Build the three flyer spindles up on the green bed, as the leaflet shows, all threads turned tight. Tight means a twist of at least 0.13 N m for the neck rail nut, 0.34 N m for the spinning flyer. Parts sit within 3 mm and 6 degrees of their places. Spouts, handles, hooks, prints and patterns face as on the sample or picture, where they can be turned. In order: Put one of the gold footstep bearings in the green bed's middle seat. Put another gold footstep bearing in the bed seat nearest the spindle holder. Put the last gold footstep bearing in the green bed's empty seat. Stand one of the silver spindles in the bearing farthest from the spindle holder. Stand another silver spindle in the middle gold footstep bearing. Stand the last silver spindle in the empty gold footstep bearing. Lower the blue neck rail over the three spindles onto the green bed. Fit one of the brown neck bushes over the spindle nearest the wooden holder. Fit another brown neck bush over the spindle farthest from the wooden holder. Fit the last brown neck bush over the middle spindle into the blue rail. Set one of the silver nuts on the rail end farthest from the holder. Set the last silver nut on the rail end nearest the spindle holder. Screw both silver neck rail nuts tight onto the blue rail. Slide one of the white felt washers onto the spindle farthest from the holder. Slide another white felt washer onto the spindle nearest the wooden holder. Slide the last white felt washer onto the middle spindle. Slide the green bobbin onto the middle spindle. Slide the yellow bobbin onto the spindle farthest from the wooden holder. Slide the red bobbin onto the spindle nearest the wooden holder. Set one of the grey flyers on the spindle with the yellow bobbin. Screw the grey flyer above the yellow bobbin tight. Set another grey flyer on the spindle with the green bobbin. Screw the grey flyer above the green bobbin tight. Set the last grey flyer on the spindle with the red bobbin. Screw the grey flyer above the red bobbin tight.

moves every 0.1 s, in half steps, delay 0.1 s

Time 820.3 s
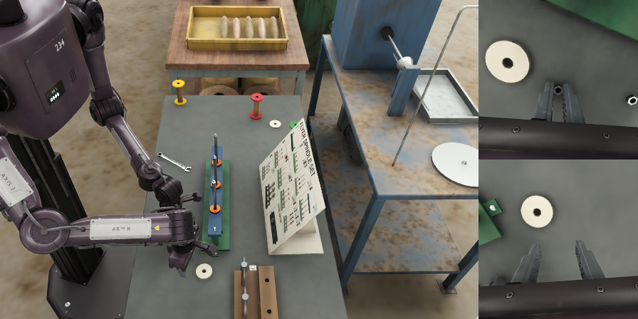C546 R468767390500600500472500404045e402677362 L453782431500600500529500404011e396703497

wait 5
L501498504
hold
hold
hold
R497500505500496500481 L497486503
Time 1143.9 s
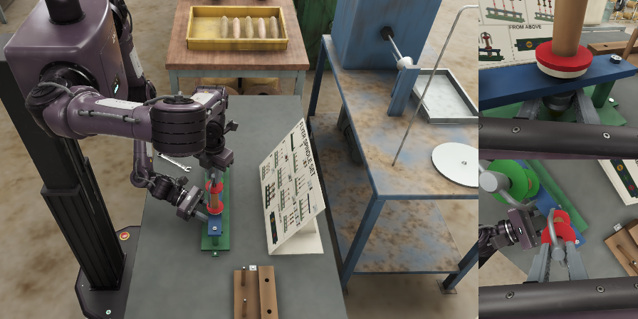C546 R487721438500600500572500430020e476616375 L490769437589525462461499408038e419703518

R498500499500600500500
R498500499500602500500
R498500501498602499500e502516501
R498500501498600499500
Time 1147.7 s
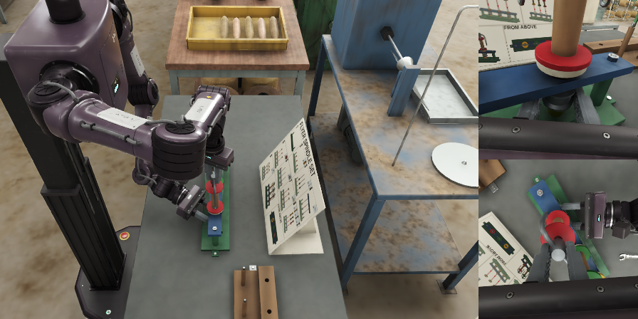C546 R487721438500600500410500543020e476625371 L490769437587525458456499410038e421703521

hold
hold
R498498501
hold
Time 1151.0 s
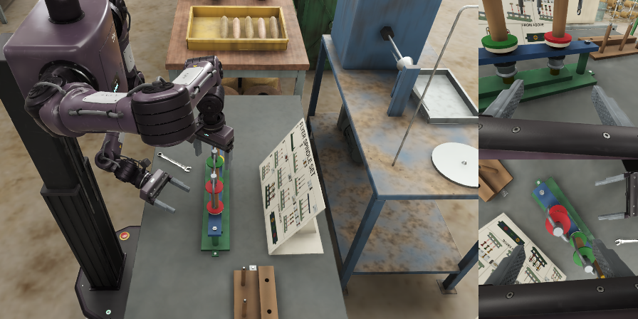C546 R487701438500600500414500552090e472605372 L458761449589525461460499408090e407702534

hold
hold
hold
hold
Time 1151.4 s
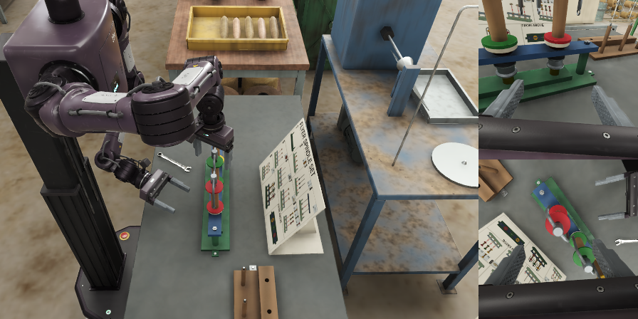C546 R487701438500600500414500551090e472605372 L458761449589525461460499408090e407702534

hold
hold
hold
hold
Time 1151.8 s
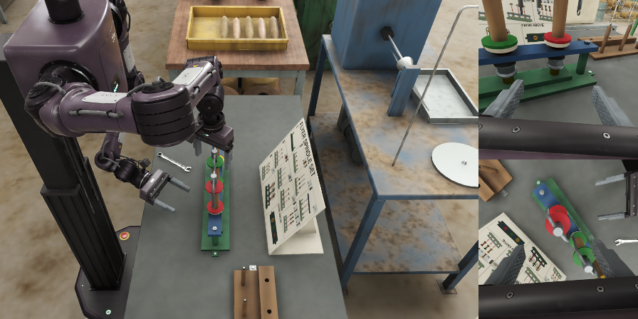C546 R487701438500600500414500551090e472605372 L458761449589525461460499408090e407702534

done
